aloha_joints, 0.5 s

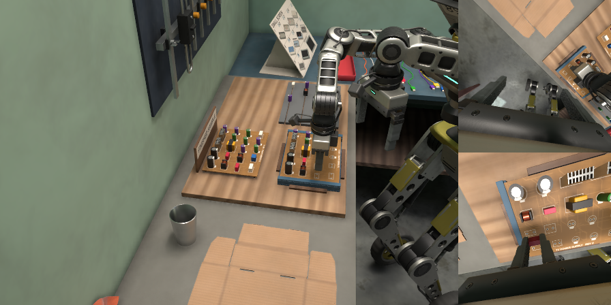R joints 100 8 -107 70 -75 79 -89, 503 -10 82, -1 0 -100, -52 -85 1, 21. L joints 135 27 -119 70 -52 99 -144, 490 191 326, 0 0 -100, 0 -100 0, 110. Torso joints 342. Base. Camera 1054 882 905, -23 -76 -60, -95 32 -3
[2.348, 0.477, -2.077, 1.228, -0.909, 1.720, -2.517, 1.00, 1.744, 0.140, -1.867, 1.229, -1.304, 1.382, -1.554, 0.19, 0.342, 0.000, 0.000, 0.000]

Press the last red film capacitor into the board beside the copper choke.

[2.347, 0.478, -2.077, 1.227, -0.908, 1.720, -2.517, 1.00, 1.707, 0.107, -1.878, 1.175, -1.326, 1.358, -1.570, 0.00, 0.342, 0.000, 0.000, 0.000]
